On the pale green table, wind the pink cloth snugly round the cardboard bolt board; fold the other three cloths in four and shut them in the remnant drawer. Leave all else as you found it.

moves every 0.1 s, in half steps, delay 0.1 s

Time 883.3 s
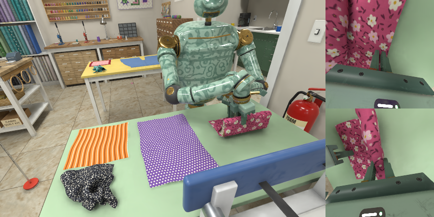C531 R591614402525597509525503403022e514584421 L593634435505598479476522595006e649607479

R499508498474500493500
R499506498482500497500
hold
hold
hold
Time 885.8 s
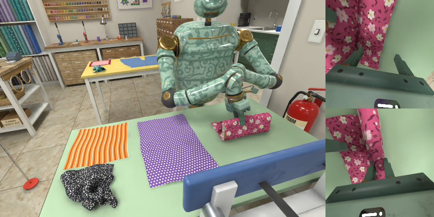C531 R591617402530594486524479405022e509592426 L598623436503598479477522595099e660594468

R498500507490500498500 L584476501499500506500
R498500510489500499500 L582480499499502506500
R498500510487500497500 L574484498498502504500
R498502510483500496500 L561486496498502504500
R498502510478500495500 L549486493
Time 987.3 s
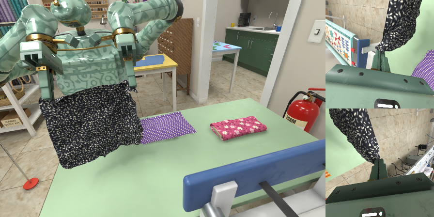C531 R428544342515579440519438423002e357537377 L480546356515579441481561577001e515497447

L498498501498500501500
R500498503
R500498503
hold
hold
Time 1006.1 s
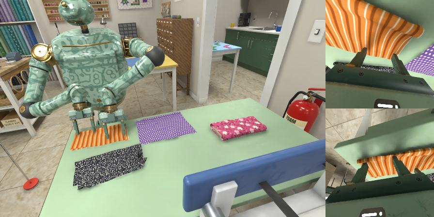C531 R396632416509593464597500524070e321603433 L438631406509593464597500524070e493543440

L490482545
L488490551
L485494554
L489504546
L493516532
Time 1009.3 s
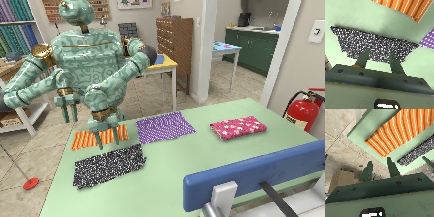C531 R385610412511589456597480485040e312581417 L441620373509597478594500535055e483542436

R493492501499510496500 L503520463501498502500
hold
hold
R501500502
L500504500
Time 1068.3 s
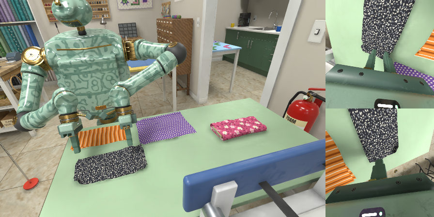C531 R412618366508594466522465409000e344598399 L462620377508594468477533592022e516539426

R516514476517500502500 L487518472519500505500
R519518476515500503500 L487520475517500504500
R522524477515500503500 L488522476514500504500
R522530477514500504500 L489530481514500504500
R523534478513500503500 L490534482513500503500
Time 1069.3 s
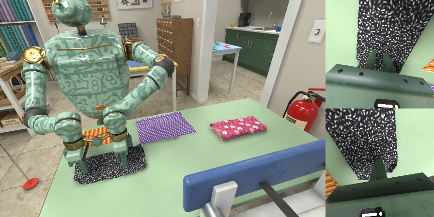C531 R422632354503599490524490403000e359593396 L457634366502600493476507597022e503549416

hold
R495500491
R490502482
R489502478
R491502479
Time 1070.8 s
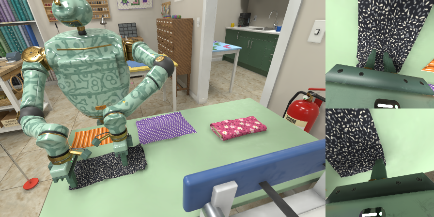C531 R415633340502599490524490403000e359588392 L457634366502600493476507597021e503549416

hold
hold
hold
R499474498499502498500
R500448500496506498500
R506440511496512498500
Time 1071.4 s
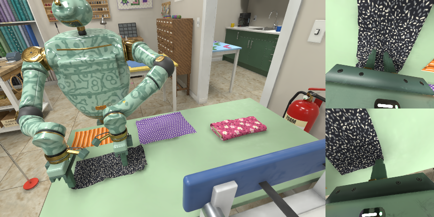C531 R415629339503599489522489403000e358588391 L457634366502600493476507597022e503549416

R510444525495518497500
R514450543493518495500
R516458551495518497500e499512508
R511474535e504508505
R504492515500504500500
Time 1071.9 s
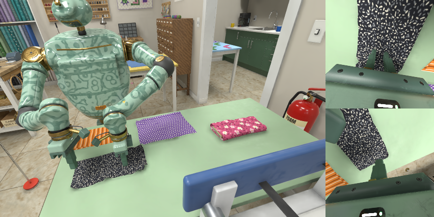C531 R418616349505598483507483402000e357588391 L457634366502600493476507597021e503549416

hold
hold
R504498502502514499540 L501482502500500500518
R508496501505528496500 L501462502500498500500
R510496502505532496500 L501454502498490501500
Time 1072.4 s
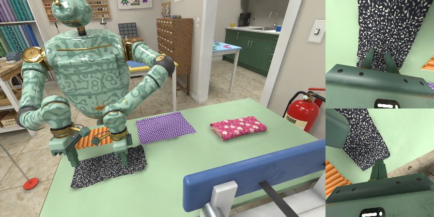C531 R419615349504599484498484401015e357589391 L457632366502600494476507597040e503549416

R508498504505532496500 L504458507497482503500
R505498503505532496500 L510462515496476501500
R507498502505532496500 L519464523496470501500e525464518
R507500502503532497500 L526466531497468503500e530460524
R507500502503532497500 L531468537497468503500e535466530
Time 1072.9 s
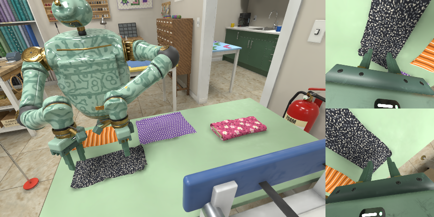C531 R421615350503599487468489406040e360586390 L460621370502600490456509589040e508540420

R505498503505532496500 L533472540497468503500
R507498502505532496500 L534474542497466503500
R507498502503532497500 L530478540495466504500
R507498502503532497500 L528484537497468503500
R507500502504532499500e513498500 L527488532500468503500
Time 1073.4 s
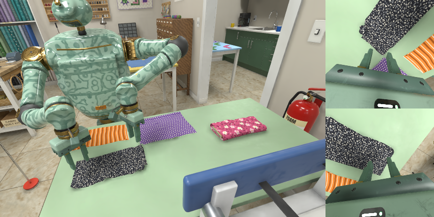C531 R423615350502600490440494420040e362584390 L469614380502599487429511570040e519532430

R507500502504532499500 L523490528500468503500
R507500502503534500500 L520492527503468503500
R507498502503534503500 L519492526503468503500
R507500502503532503500 L519494526501468504500
R507500502503532500500 L519496526501468504500
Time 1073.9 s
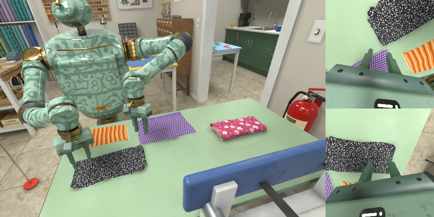C531 R425615350499600494418495443040e365582389 L475612388503599488411508545040e524529437

R508500501503532500500 L518496524504468505500
R510500502504532502500 L515494521504468505500
R510500502504532502500 L515496521501468504500
R507500502501530502500 L515498521501470504500
R504500502501518502500 L509498514501482502500
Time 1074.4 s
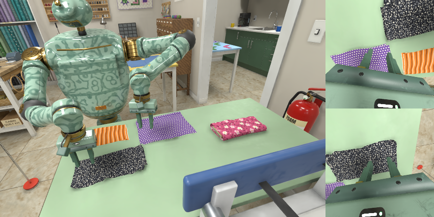C531 R427616351496600498404496471040e369579389 L480611394502600491401504516040e528528443

hold
hold
hold
hold
B500505500
B498514500
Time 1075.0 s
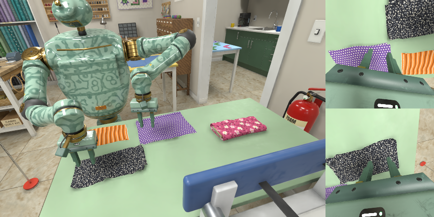C531 R428616351495600499403495476040e370578389 L481611395502600492401503511040e529528445

B497524499
B496533499
B494540499
B493544499
B494547499
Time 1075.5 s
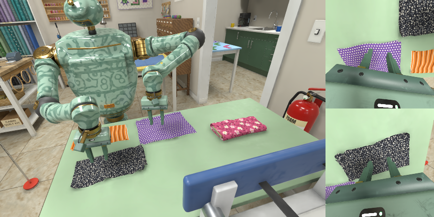C531 R441616356496600499403496476040e383578394 L494611400502600492401503511040e543528450

B494548499
B494546499
B494542500
B495536500
B496528499
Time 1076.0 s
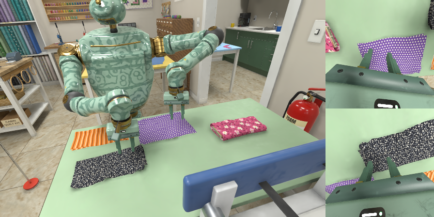C531 R465616366495600499403495476040e407578403 L518611409502600492401503511040e566528459

B497520499
B498510500
hold
hold
hold
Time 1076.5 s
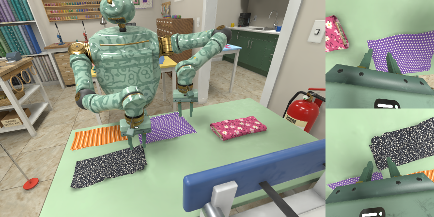C531 R473616369495600499403495476040e415578407 L526611413502600491401503511040e575528462

R501498502
hold
hold
R500504500500500500505
R507530499
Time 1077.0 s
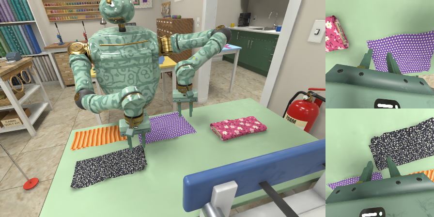C531 R473616369495600499403495476040e415578407 L526611413502600492401503511040e575528462

R512554498500498500500
R512558498500496500500
R509550498
R503540500499498498500
R500532500
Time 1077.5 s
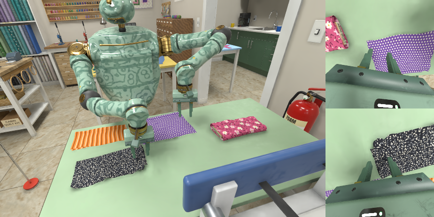C531 R475628368495600499403495475045e419581410 L526611413502600492401503511040e575528462

R498524501
R500518503
hold
R500504500
hold
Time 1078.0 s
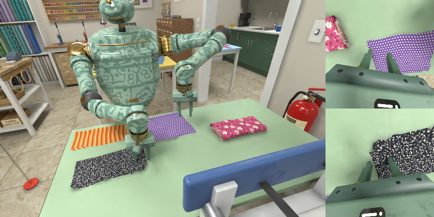C531 R475633368496600499403496474045e418583411 L526611413502600491401503511040e575528462

hold
R500504500501500502495
hold
R497504500498500501495
hold
R498504501500502500495
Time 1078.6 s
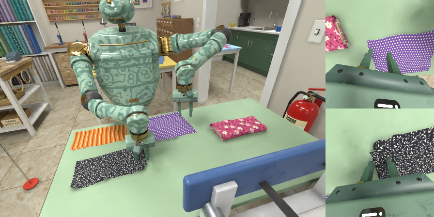C531 R476633368496600499404496474036e419583411 L526611413502600492401503511040e575528462

hold
R497504500501500502495
hold
R497504500500500503495
hold
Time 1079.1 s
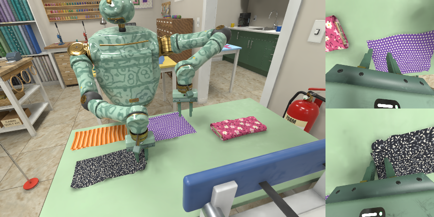C531 R476634369496600499403496474026e419583411 L526611413502600491401503511040e575528462

R498504501500500500495
hold
R498504501500502500495
hold
R498504501500500500497
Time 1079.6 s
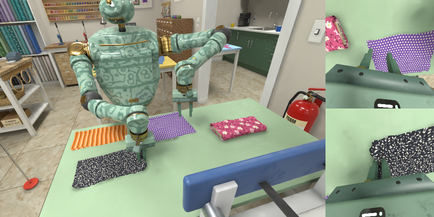C531 R475634368496600499403496474012e419583411 L526611413502600492401503511040e575528462

hold
R500504500502500499497
hold
hold
hold
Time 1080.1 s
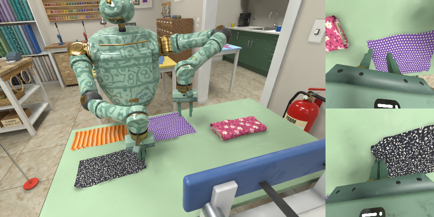C531 R475633368496600499403496474003e419583411 L526611413502600492401503511040e575528462

R498504501501500502497
hold
R498504501500500500500
R498504501500500500505
hold
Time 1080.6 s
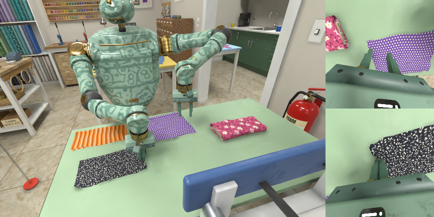C531 R475633368496600499403496474003e419583411 L526611413502600492401503511040e575528462

hold
hold
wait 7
R494480499500500500492
R490458498500498500500
R486448496
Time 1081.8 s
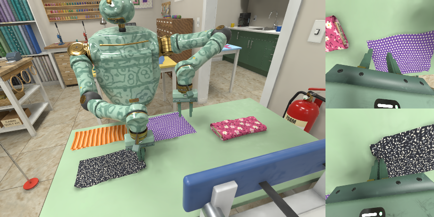C531 R475631368496600499404496474003e418583411 L526611413502600492401503511040e575528462

R481450495500498500500
R476452494502498496500
R472454492504500492500
R468458493502500490500
R464462491502500490500
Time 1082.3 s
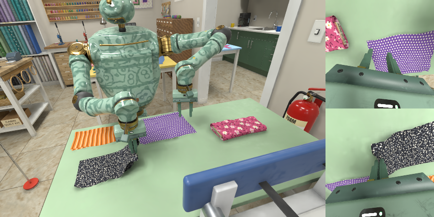C531 R469617366500600500404500473003e412581407 L526611413502600492401503511040e575528462

R461468491504500492500
R460472489504500492500
R460476489504500489500e444490486
R457478489504500486500e441492489
R454482489504500486500
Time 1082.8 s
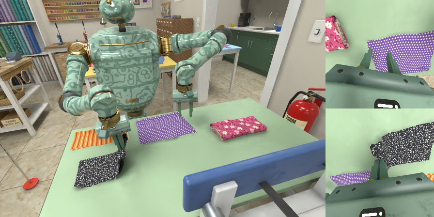C531 R458610363510599502404510473003e399579404 L526611413502600492401503511040e575528462

R454484489504500486500
R453488487504500486500
R453490487503500487500
R471494493
R490498498
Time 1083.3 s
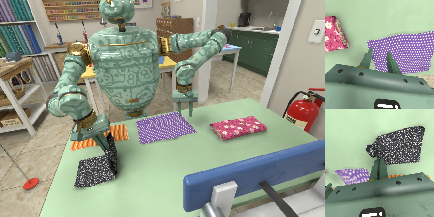C531 R445606359522597505406523473003e385580404 L526611413502600492401503511040e575528462

R501500502500500500500
hold
hold
hold
hold
R482502494502500493500
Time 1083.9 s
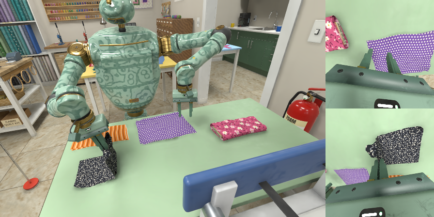C531 R445606359523597505406523473003e384580404 L526611413502600492401503511040e575528462

R463506489503500485500
R456508487505500481500e471522519
R459510488504500483500e478522518
R463514489504500483500
R464514491504500483500
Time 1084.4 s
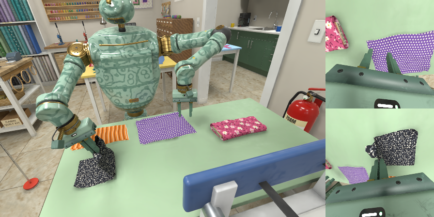C531 R436608357535593509410536474003e379584407 L526611413502600492401503511040e575528462

R463516489504500483500
R463520489503500482500
R465522492503500482500
R466526494504500483500
R468530493504500483500
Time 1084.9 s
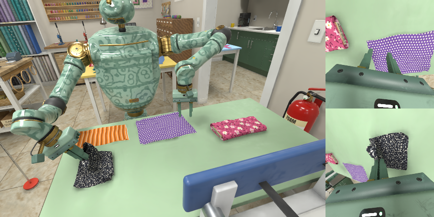C531 R426613354550586512418551476002e373588411 L526611413502600492401503511040e575528462

R472532492503502482500
R476532494502502483500
R479534497503500485500
R481536495504500483500
R485536494503500485500e516504500
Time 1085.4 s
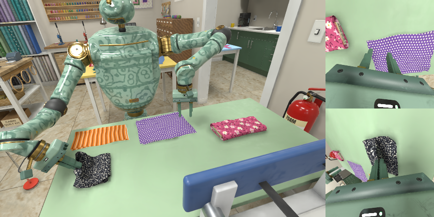C531 R419622351563576515427565478002e372591414 L526611413502600492401503511040e575528462

R492524499501500492500
hold
hold
hold
R497506500502500496500
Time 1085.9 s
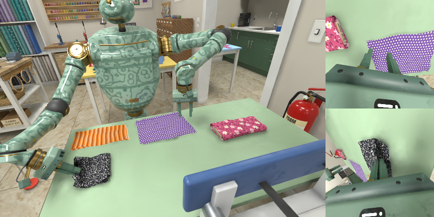C531 R417628351569571516432571480002e374592414 L526611413502600492401503511040e575528462

R494512499502500493500
R497508500
hold
hold
R500500500502500499500
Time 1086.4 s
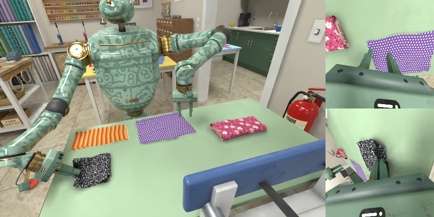C531 R416630350571569517434573480002e374592414 L526611413502600492401503511040e575528462

hold
R498498501500500500522
R498496501
R498496501
R498496501
